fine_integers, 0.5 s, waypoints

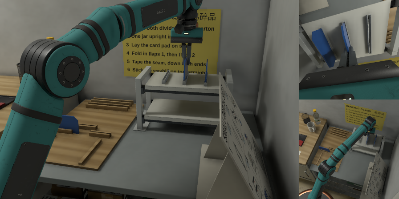R 910 1 256, 3 1 -100, -46 89 0, 3. Base. Camera 33 -552 509, 71 60 -36, 64 -77 -2
90999,126,25630,-7305,30207,51,310,0,0,0

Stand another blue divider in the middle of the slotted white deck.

90757,14,24740,-7161,29611,296,0,-21,13,-1
